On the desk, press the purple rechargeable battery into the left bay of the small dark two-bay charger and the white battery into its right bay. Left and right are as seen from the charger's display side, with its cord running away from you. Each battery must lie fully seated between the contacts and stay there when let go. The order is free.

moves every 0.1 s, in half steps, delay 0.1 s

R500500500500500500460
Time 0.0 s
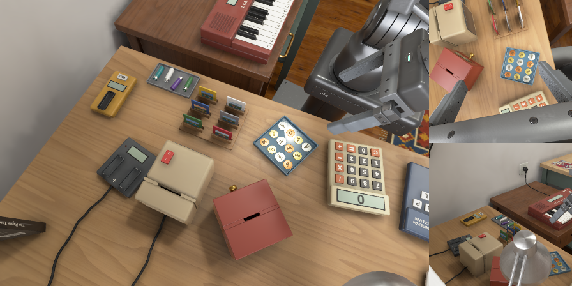C567 R550587310451586512539509592110e615500389

R487500510499504499460
R468500524500510497460
R440502542499520493460
R417508556497530492460
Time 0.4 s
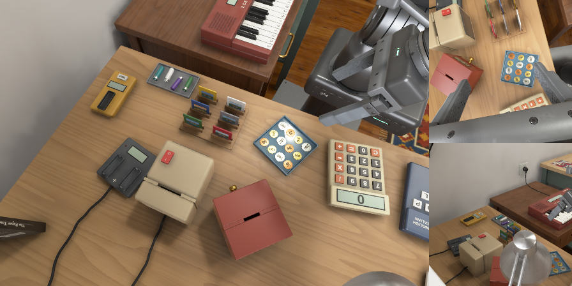C567 R544587314454588515545508589089e615500388

R402512569496538490460
R397516573494544489460
R396522574493548487464
R395526573490552487500
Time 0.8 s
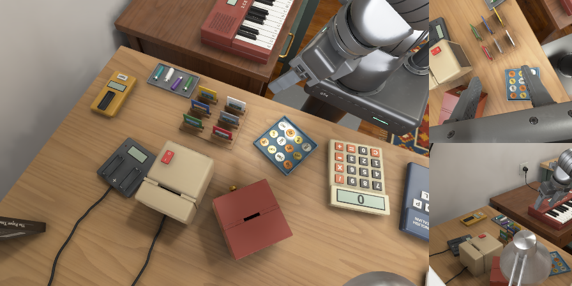C567 R524591328468592523570507571053e609499380

R397532573489554489500
R399536572486556489500
R400542570486558489500
R402546569484562490500
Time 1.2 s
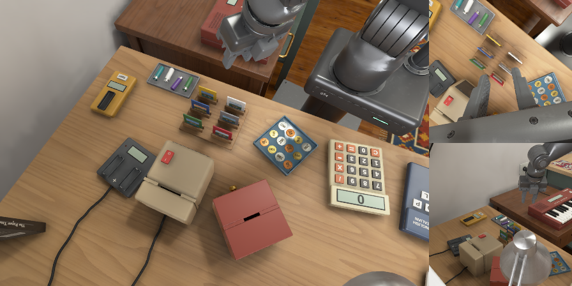C567 R503598343486596524592504538035e595500367

R404554566482564493500
R407560566480564495500
R410568563480566497500
R416576560480566500500
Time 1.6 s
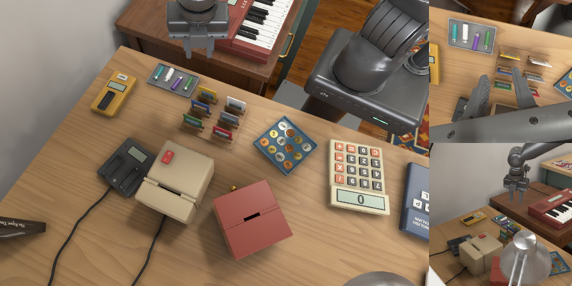C567 R485610356499599514600502493035e574506358

R425588553480566503500
R437596544480562503500
R456592530484546504500
R475580517492526503500
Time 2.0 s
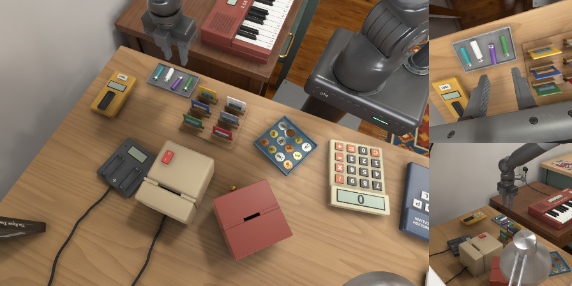C567 R471629366501600501588500453035e555515356

R490552504
R497524500
hold
hold
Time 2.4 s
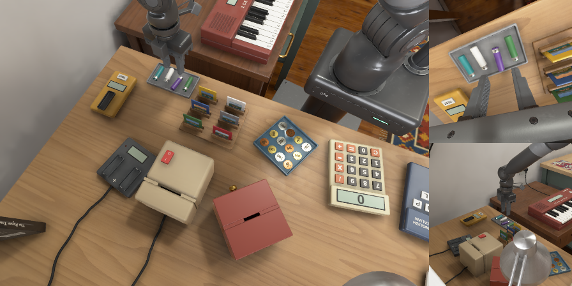C567 R470635367500600500586500450035e551518355

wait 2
R500504500500500500483
R499526501
R497552503
R497564503
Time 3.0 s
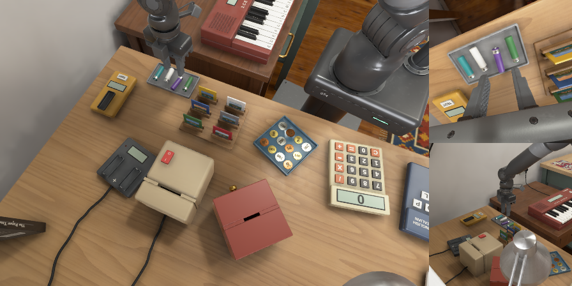C567 R470640367500600500586500450035e548520355

R499558501
R499534501
R499512501
R500500500
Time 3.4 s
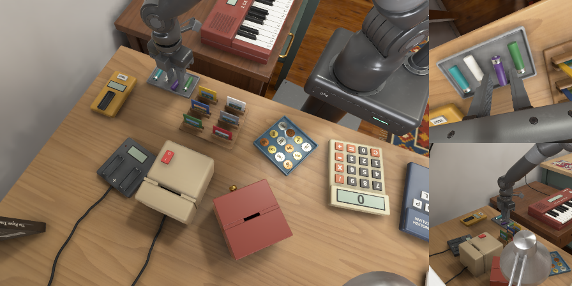C567 R470648367500600500586500450018e544523355

hold
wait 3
R499502501
R499506501
R499510501
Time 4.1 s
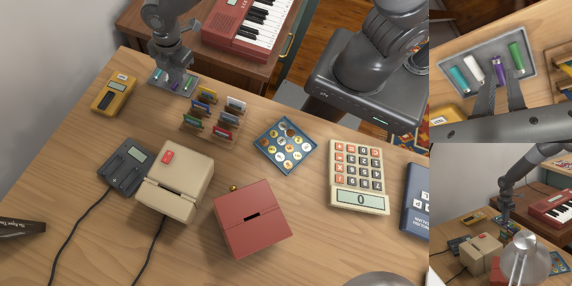C567 R469649367500600500586500450018e544523355

R500510500
R500512500
R500510500
R500510500
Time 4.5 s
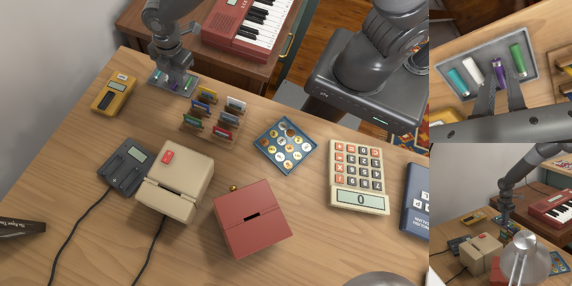C567 R469651368500600500586500450018e543525355

R500510500
R500512500
R500510500
R500510500
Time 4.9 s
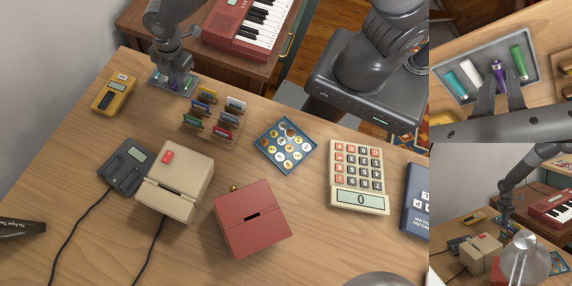C567 R469653367500600500586500450018e541526355

R500510500
R500512500
R500500500
hold
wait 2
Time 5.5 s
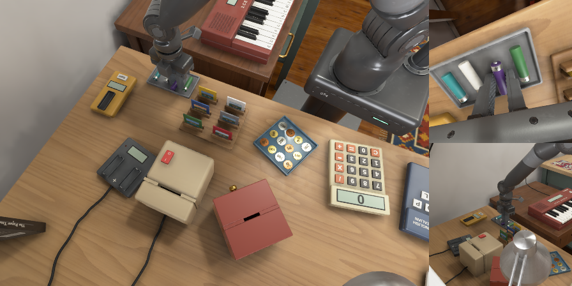C567 R469654367500600500586500450018e541526354

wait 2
R500496500
R499494501500500500482
hold
R500498500
hold
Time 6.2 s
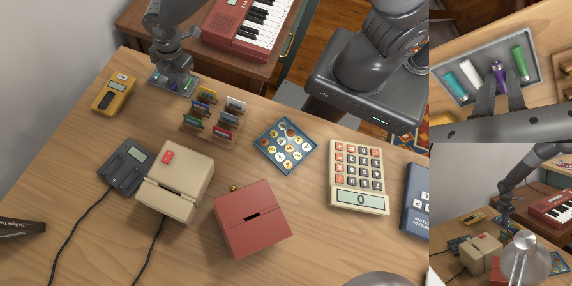C567 R469654368500600500586500450015e541526355

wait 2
R500498500
R500492500
R500484500
R500472500
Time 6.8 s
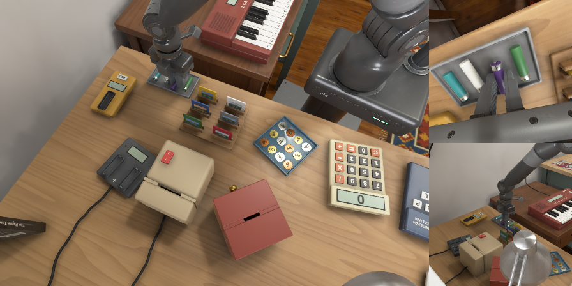C567 R469653367500600500586500450014e542525355

R500466500
R500474500
hold
hold
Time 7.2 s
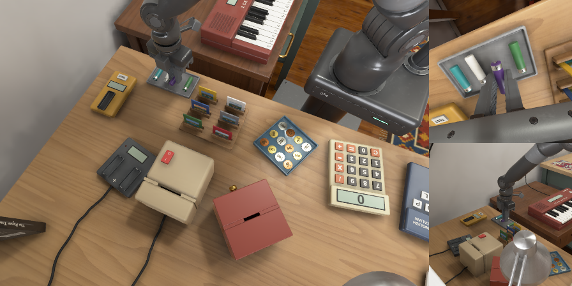C567 R469648367500600500586500450014e544523355

hold
R499494499500514500500
R497488494501530501500
R494484483501548501500
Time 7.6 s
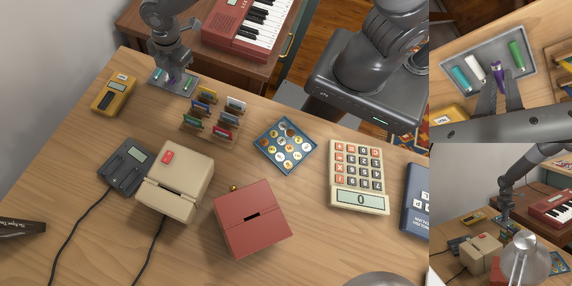C567 R469647367500600500583500445014e545523355

R493482473501560501500
R488482460501568501500
R487484453501572501500
R483486446500572500500
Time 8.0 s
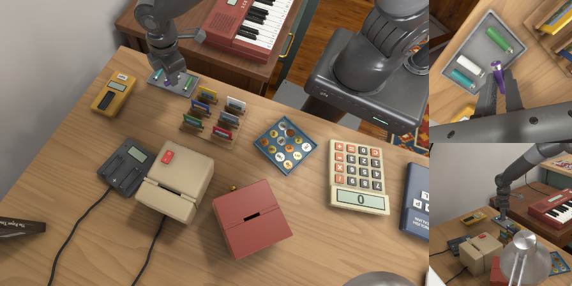C567 R467644361499600501553502415014e547523348

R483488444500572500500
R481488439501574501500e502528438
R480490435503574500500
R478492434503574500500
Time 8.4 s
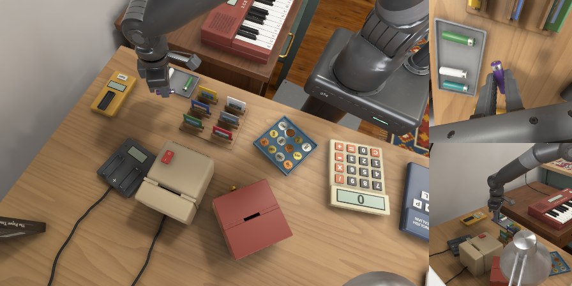C567 R463641348500600503498503400014e548529334

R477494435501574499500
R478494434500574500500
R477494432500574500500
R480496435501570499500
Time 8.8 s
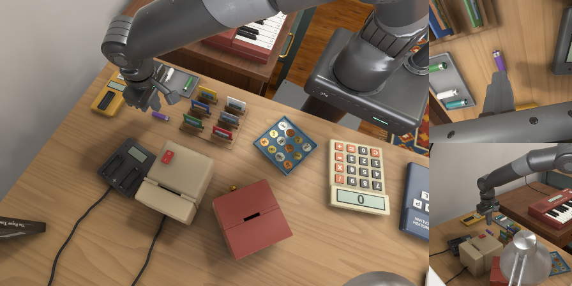C567 R458640334502600503449504414000e547537323

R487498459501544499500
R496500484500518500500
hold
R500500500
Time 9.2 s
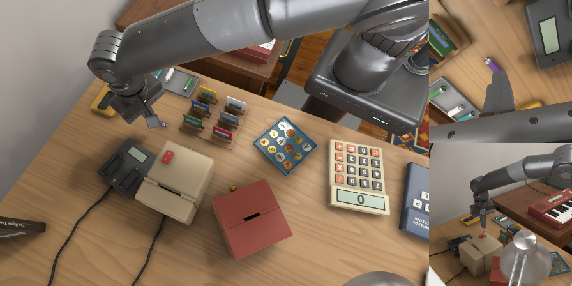C567 R457639329503600504433505426000e547540320

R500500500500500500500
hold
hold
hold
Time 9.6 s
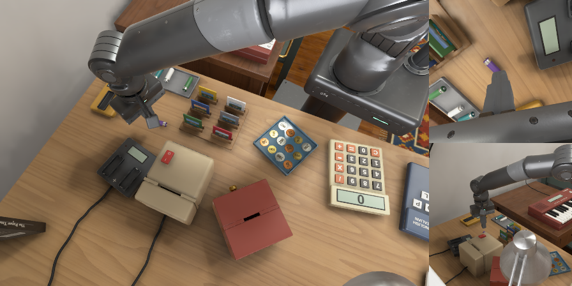C567 R457640329503600504432505426000e547540320

R501500501500496500517
R501508504499480501500
R501518510497462503500
R502528516494446503500
R503534520494440503500
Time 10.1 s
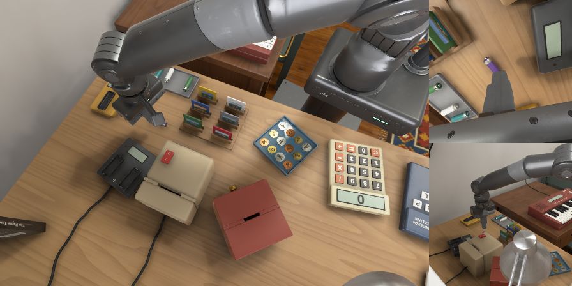C567 R457642330502600503446503416006e546538323

R503538520494454503500
R502534513497474503500
R501522507499490501500
R500508503500496500500
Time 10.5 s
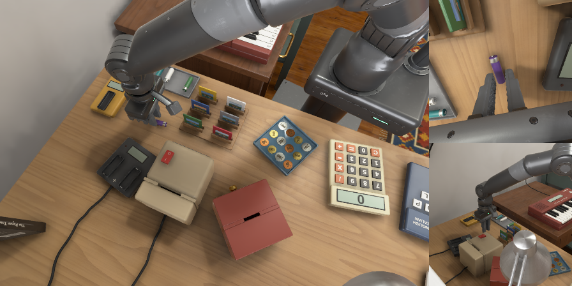C567 R457649333500600500471500404017e543538326

hold
hold
hold
R500502500
R500506503500502500500
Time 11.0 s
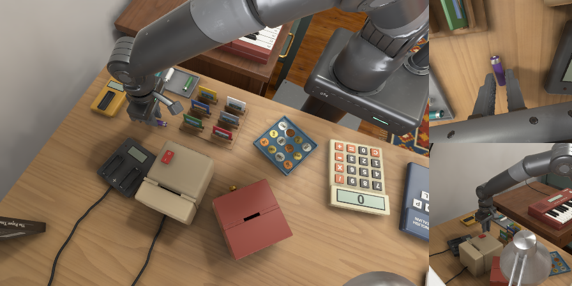C567 R457650333500600500473500404017e543538326

R501508504500504500500
R501510504
R500510503
R499512501
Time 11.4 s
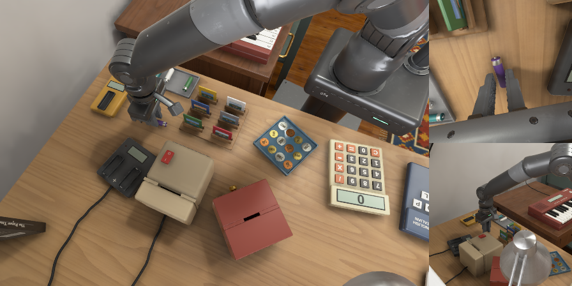C567 R458652334500600500471500404017e542539326

R500512500
R501512499
R501512501
R500510500
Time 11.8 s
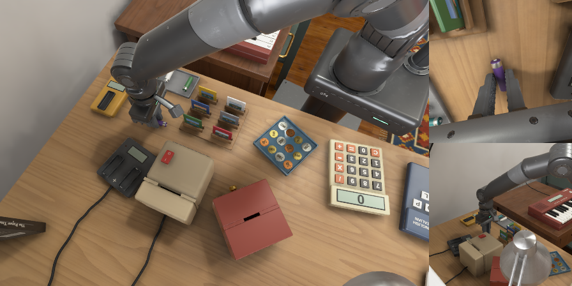C567 R457654334500600500471500404017e542540326

R500510500
R500510500
R501512501
R500500500
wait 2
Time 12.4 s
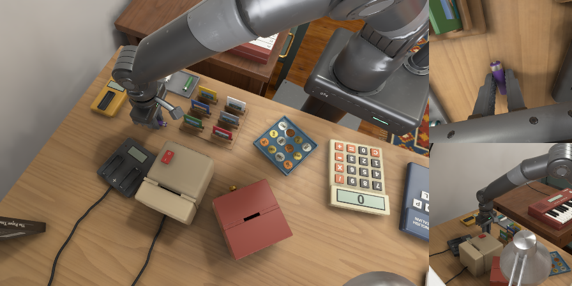C567 R458655334500600500471500404017e541541326

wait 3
R499496501
R500494503500500500483
hold
R500498500
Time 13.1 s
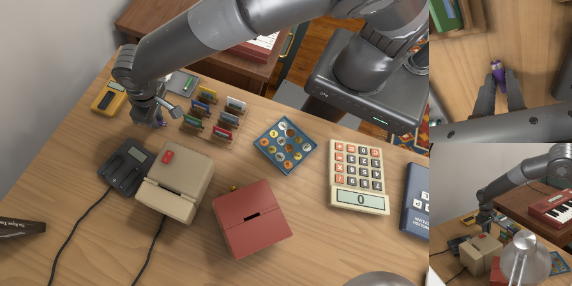C567 R458655334500600500471500404017e541540326

hold
hold
hold
R500498500
R500492500
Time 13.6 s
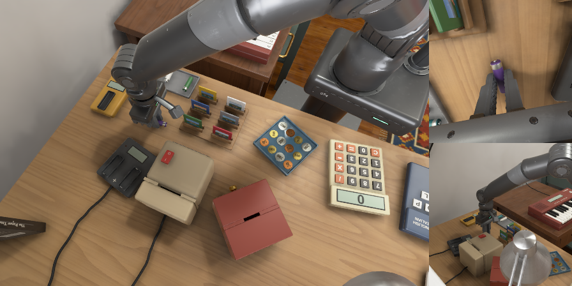C567 R457655334500600500471500404014e541540326

R500484500
R500472500
R501466499
R501474499
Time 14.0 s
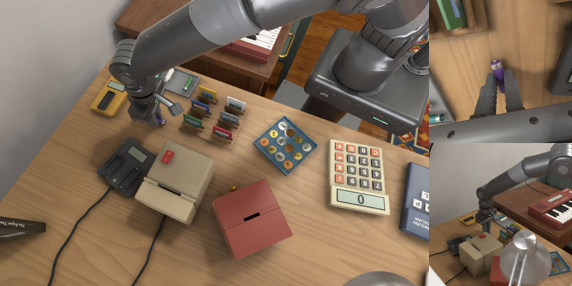C567 R457651334500600500471500404014e542539327

hold
hold
hold
R499492499500514500500
R497484492503528500500
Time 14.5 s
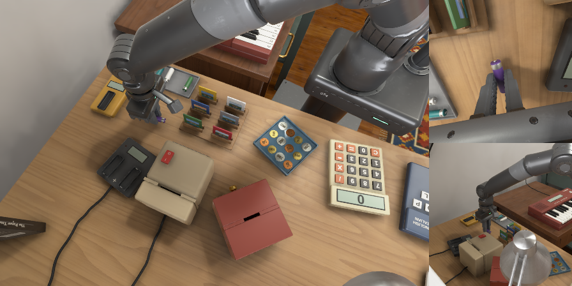C567 R458649334500600500471500404014e543537327

R494476480504546499500
R490474468506558497500
R487474456504566496500
R484480448504570496500
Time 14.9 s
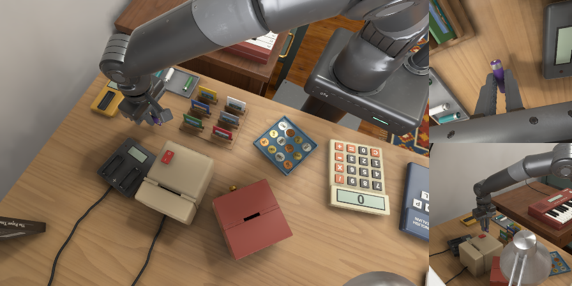C567 R456644329502600503440503420014e545541320

R483482441504572496500
R483486438503572494500
R481490437501572496500
R481492437500574494500e484550473
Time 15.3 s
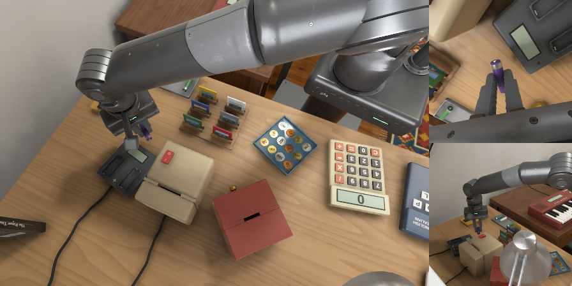C567 R453640318507600503409507459014e543549314

R481494434500572494500
R480498435500572494500
R480502435500572494500
R481506437497572494500
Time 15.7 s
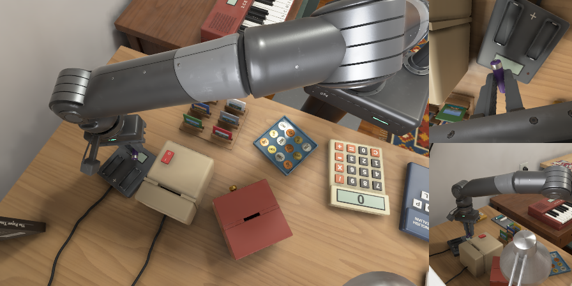C567 R449640304511599499401511508014e539559310

R483512444497568494500
R487516453497562494500
R490522468497544497500
R494524480499526499500
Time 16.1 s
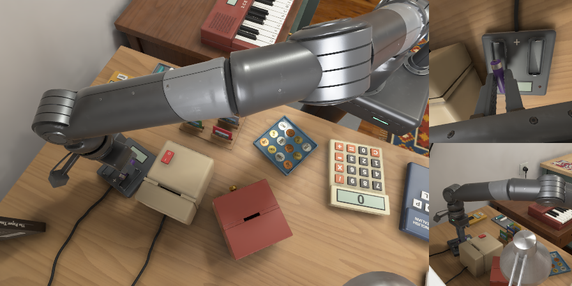C567 R445642293513599493415515550014e536566310

R499516490500512500500
R499506496
hold
R499500501
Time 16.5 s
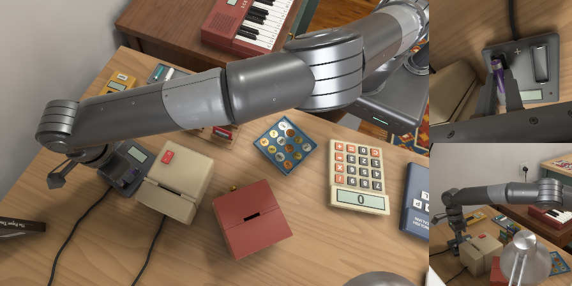C567 R445645291513599491419515557014e535567310

hold
R501502501
R503506503
R503510503
R501510501
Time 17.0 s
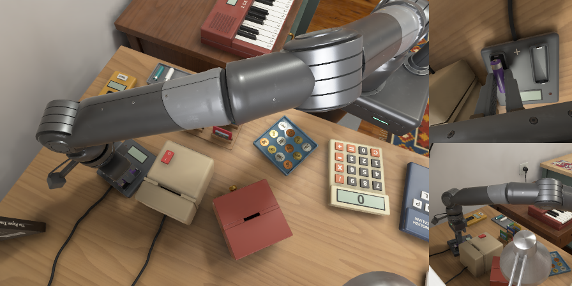C567 R445646292513599491419515557014e535567309

R501510501
R501510501
R500510500
R500514500
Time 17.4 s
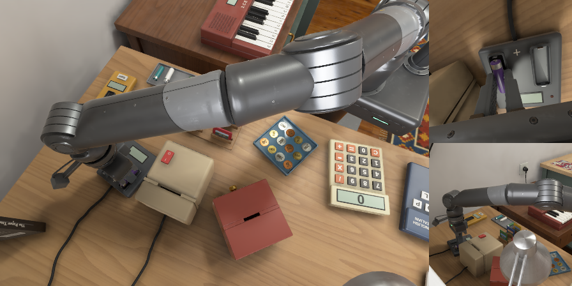C567 R445648292512599491419515557014e535568309

R500516500
R500518500
R500524500
R500528500
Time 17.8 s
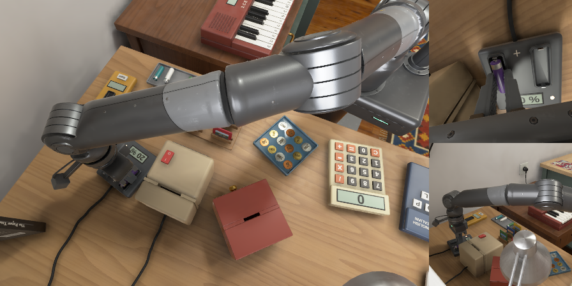C567 R445648292512599491419515557014e535568309

R500500500
hold
hold
hold
hold
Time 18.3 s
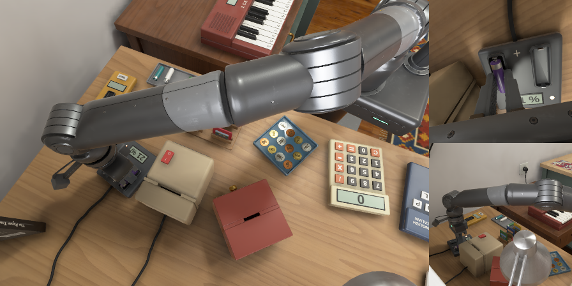C567 R445648292513599491419515557014e535568309

hold
R500500500500500500510
R500500500500500500504
R500498500
R500488500
R500480500
R500478500
R499484501
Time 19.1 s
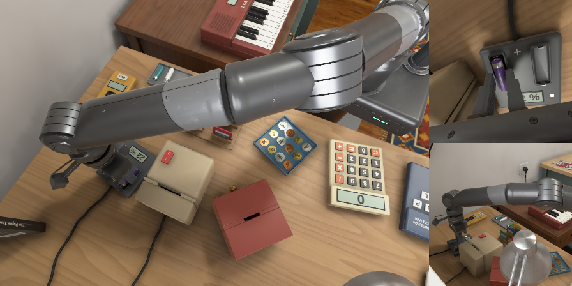C567 R445646292513599491419515557018e535567310

hold
hold
R501500499500500500482
hold
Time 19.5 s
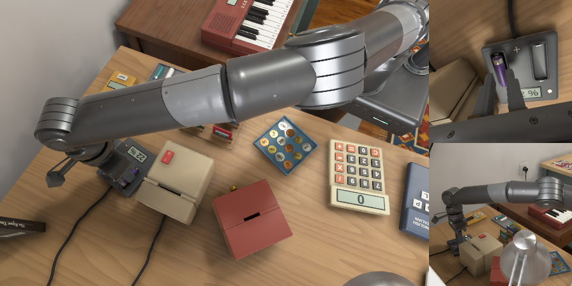C567 R445644292513599491419515557018e535566310

hold
hold
hold
hold
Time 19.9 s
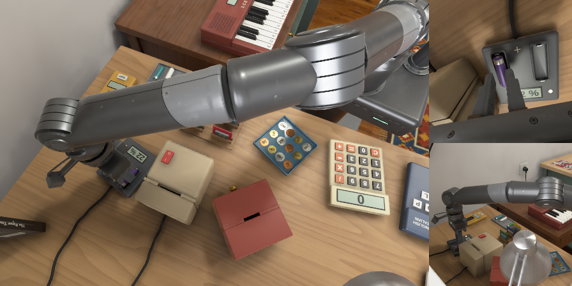C567 R445644292513599491419515557009e536566310

hold
hold
hold
R499504501
R499512501
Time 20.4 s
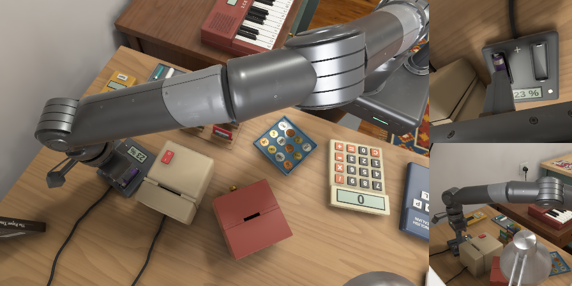C567 R445645292513599491419515557000e536566310

R500518500
R501520499
R503526500
R503528500
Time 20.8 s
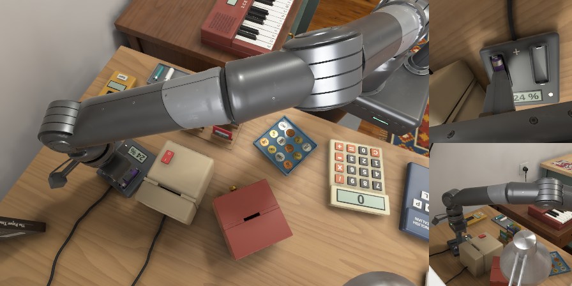C567 R445646292512599491419515557000e535567310

R504536501
R504542501
R506546500
hold
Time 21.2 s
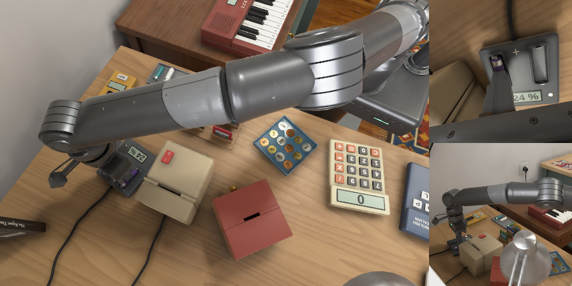C567 R445646292512599491419515557000e535567310

hold
R503520500
R503496503497500500517
R504480521489498509500
R509468545480496517500e540426505
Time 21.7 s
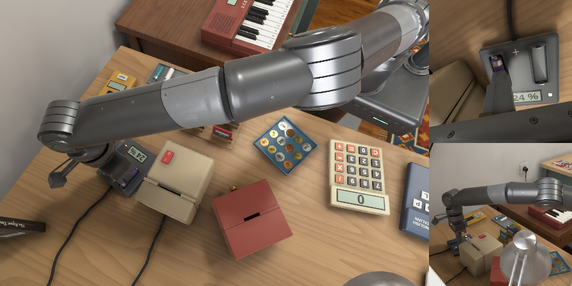C567 R445646293512599490419516557000e536564310

R516466578476494524500
R522476603475494526500
R525482620473494524500
R525490623472494523500
